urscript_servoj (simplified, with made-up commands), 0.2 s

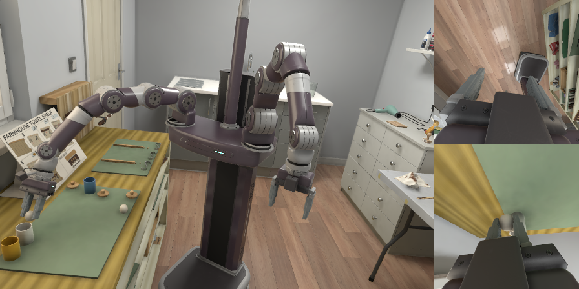R joints 21 80 -1 56 34 25 105, 662 -361 70, 45 8 -89, -40 91 -12, 29. L joints 39 8 35 97 0 40 -39, 338 415 250, 0 0 -100, 0 -100 0, 94. Torso joints 768. Base. Camera 1152 579 739, -83 -43 -37, -50 86 10
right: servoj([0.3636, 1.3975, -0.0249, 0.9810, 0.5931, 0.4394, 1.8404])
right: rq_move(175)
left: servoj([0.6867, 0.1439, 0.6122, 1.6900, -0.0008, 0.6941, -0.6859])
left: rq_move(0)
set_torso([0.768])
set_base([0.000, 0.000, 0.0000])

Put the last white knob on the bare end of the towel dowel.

right: servoj([0.3276, 1.3766, -0.0553, 0.9954, 0.2809, 0.4999, 1.9074])
right: rq_move(254)
set_base([0.000, 0.000, -0.0001])
